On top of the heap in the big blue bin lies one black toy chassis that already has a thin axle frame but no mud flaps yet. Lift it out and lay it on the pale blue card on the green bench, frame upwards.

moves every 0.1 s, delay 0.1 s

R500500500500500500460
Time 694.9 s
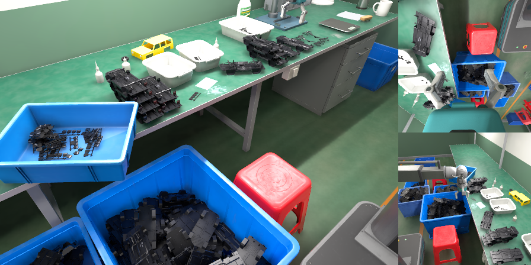C542 R589585504500600500561500421070e602536483

R494500499501499501460
R484500497502496501460
R471500493504493502460
R459499489505491503462
R453499485506490504500
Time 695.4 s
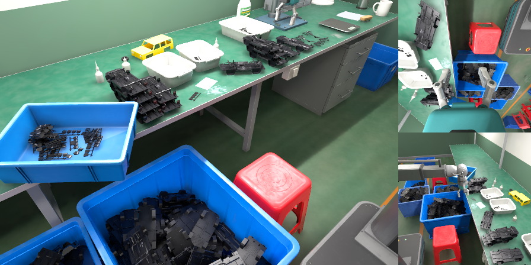C542 R580585502497600504567505426048e597536480

R450499483506489504500
R451498480505488504500
R451498478505488504500
R452498475505488503500
R453498473504488503500
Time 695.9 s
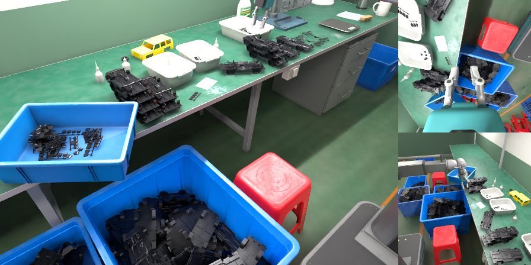C542 R553584492489599513580516443022e577536469

R455498472504489503500
R456498470503489503500
R458498468503489503500
R459498466503488503500
R460498464503488502500
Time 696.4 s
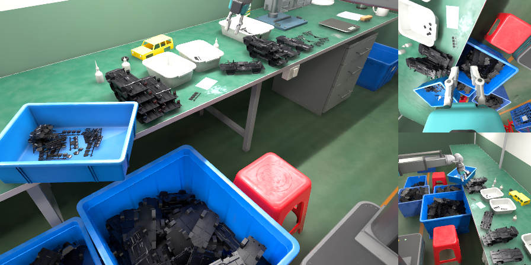C542 R529583476481597517590524462022e559536454

R461498463502489502500
R463499462502489502500
R465499461502489502500
R466499459502489502500
R467499457502489501500
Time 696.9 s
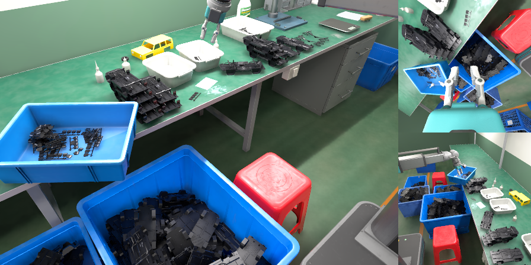C542 R508583455475595517595528483022e543536436

R469498457501489501500
R470498456501489501500
R472499455501489501500
R474500453501489501500
R475500452501489500500
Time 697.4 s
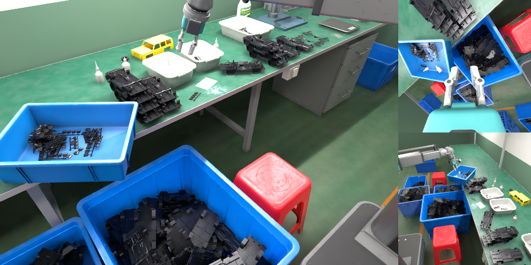C542 R491582431470595514596529504022e529536417

R476499452501489500500
R478499452501489500500
R480499451501489501500
R482500450501489501500
R483500449501489500500
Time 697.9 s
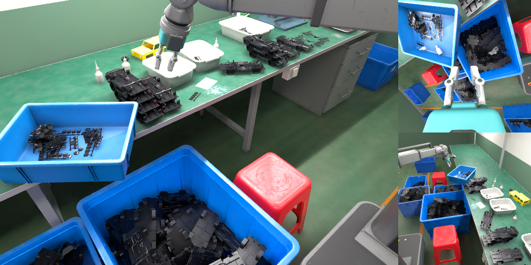C542 R478582405468594510592529525022e519536396

R485500449501489500500
R486500449501489500500
R488500451501490500500
R490500456501491500500
R493499464500493500500
